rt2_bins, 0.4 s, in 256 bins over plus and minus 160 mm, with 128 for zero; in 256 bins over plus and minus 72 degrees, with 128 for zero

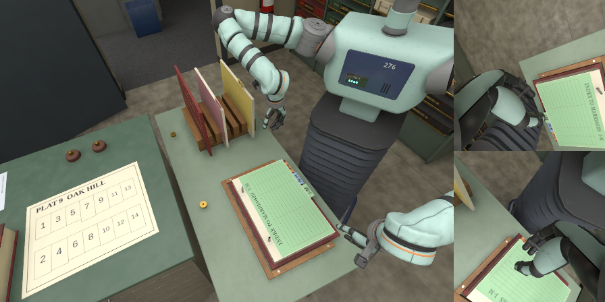R 300 -237 1076, 43 -24 -87, -75 43 -49, 22, tips 12 22 105, 17 56 106, 4 57 105. L 545 125 1109, -20 -76 -62, 18 -65 74, 30, tips 12 -18 104, 17 -60 105, 3 -60 105. Base. Camera 860 62 1736, -45 -43 -78, -60 80 -9

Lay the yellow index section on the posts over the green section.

0 117 66 169 133 136 128 187 128 128 128 128 128 128 128 128 128 128 128 128 128 128 128 162 128 128 128 128 128 128 128 128 128 128 128 128
